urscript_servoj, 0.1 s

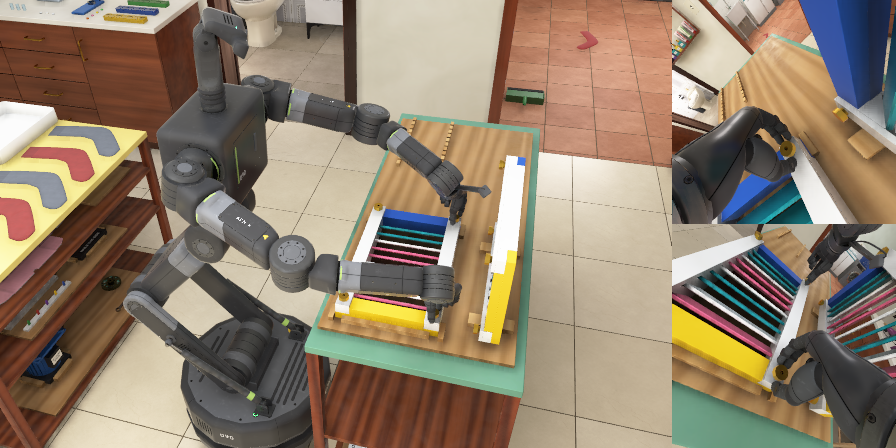R joints 78 24 -74 38 111 -78 -81, 611 -190 78, 0 0 -100, 4 100 0, 28, tips 15 25 124, 23 69 125, 6 68 125, -10 40 66, -21 39 60. L joints 79 12 -82 54 44 -106 119, 610 191 78, 0 0 -100, -14 -99 0, 28, tips 15 -25 124, 24 -69 126, 7 -69 125, -10 -40 66, -21 -39 60. Torso joints 291. Base. Camera 703 -1222 1171, -24 74 -63, 96 28 -3
servoj([1.3671, 0.4220, -1.2911, 0.6588, 1.9329, -1.3608, -1.4077]) # right
rq_move(180) # right
set_thumb([0.015, 0.025, 0.124]) # right
set_index([0.023, 0.069, 0.125]) # right
set_middle([0.006, 0.068, 0.125]) # right
set_ring([-0.010, 0.040, 0.066]) # right
set_little([-0.021, 0.039, 0.060]) # right
servoj([1.3755, 0.2155, -1.4239, 0.9413, 0.7726, -1.8528, 2.0833]) # left
rq_move(180) # left
set_thumb([0.015, -0.025, 0.124]) # left
set_index([0.024, -0.069, 0.126]) # left
set_middle([0.007, -0.069, 0.125]) # left
set_ring([-0.010, -0.040, 0.066]) # left
set_little([-0.021, -0.039, 0.060]) # left
set_torso([0.291])
set_base([0.000, 0.000, 0.0000])

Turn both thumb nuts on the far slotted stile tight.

servoj([1.3626, 0.4346, -1.2873, 0.6824, 1.9323, -1.3420, -1.3879]) # right
rq_move(189) # right
set_thumb([0.015, 0.028, 0.124]) # right
set_index([0.023, 0.067, 0.125]) # right
set_middle([0.006, 0.065, 0.125]) # right
servoj([1.3736, 0.2307, -1.4237, 0.9681, 0.7705, -1.8408, 2.0725]) # left
rq_move(191) # left
set_thumb([0.015, -0.028, 0.124]) # left
set_index([0.024, -0.064, 0.126]) # left
set_middle([0.007, -0.066, 0.125]) # left
set_base([0.000, 0.000, -0.0001])
